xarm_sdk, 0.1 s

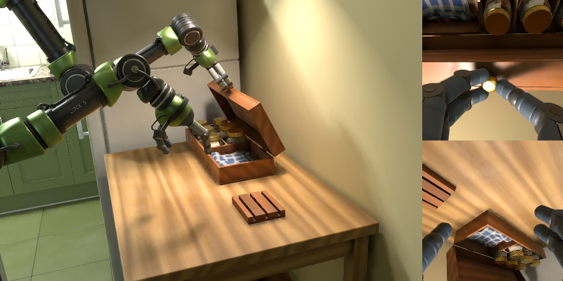R 466 -121 172, 26 34 -90, -79 62 0, 93, tips 0 -55 145, 12 54 146, -12 55 146. L 684 198 242, 52 -8 -85, 15 99 0, 7, tips 0 12 144, 12 -13 146, -12 -11 146. Base. Camera 263 -1073 522, 26 91 -33, 95 -29 -7
right.set_servo_cartesian([466.5, -120.8, 171.9, 179.7, 25.3, -128.2])
right.set_gripper_position(626)
right.move_thumb(0.0, -55.3, 145.3)
right.move_index(11.5, 54.4, 146.4)
right.move_middle(-11.5, 54.7, 146.3)
left.set_servo_cartesian([683.5, 197.6, 242.3, 179.9, 32.0, 171.6])
left.set_gripper_position(44)
left.move_thumb(0.0, 11.7, 144.3)
left.move_index(11.5, -12.6, 145.6)
left.move_middle(-11.5, -11.3, 145.7)
base.move(0.0, 0.0, 0.0)

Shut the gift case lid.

right.set_servo_cartesian([466.8, -120.9, 171.8, 179.8, 25.3, -128.2])
right.set_gripper_position(627)
right.move_thumb(0.0, -54.8, 145.3)
right.move_index(11.5, 54.7, 146.5)
right.move_middle(-11.5, 54.7, 146.4)
left.set_servo_cartesian([658.0, 197.8, 228.0, 180.0, 37.0, 171.6])
left.set_gripper_position(0)
left.move_thumb(0.0, -2.7, 137.6)
left.move_index(11.5, -1.8, 141.1)
left.move_middle(-11.5, -0.4, 141.7)
base.move(0.1, -0.1, 0.0)
